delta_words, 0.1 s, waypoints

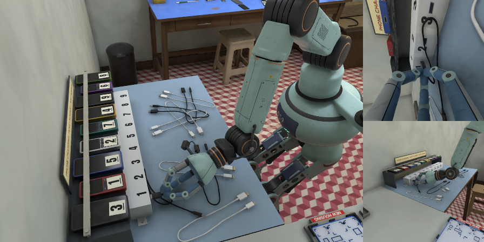R -43 631 428, -84 33 -43, 45 86 -23, 0, tips 0 -7 146, 6 4 144, -6 6 145. Base. Camera 672, 0 66 75, 100 0 0

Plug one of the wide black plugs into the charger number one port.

R left 5 down 1 tipnear 2 cw 2 tipright 1t500502499i490495494m510498496 B500500500
